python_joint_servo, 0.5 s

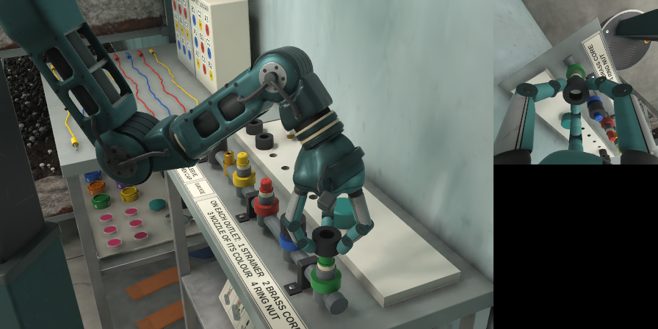R joints 87 20 106 -14 -89 -162, 76 -448 990, 1 0 -100, 34 94 0, 34, tips 0 -25 152, 22 13 152, -22 13 152. Torso joints 766. Base. Camera -560 -566 1468, 82 30 -48, 32 -95 -5
arm.servo_j([1.521, 0.355, 1.857, -0.249, -1.556, -2.821])
arm.gripper.move(0.034)
arm.move_thumb(0.000, -0.025, 0.152)
arm.move_index(0.022, 0.013, 0.152)
arm.move_middle(-0.022, 0.013, 0.152)
torso.move(0.766)
base.move(0.000, 0.000, 0.000)

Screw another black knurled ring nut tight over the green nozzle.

arm.servo_j([1.515, 0.320, 1.798, -0.271, -1.470, -2.777])
arm.gripper.move(0.020)
arm.move_thumb(0.000, -0.009, 0.145)
arm.move_index(0.001, 0.001, 0.141)
arm.move_middle(-0.002, 0.001, 0.142)
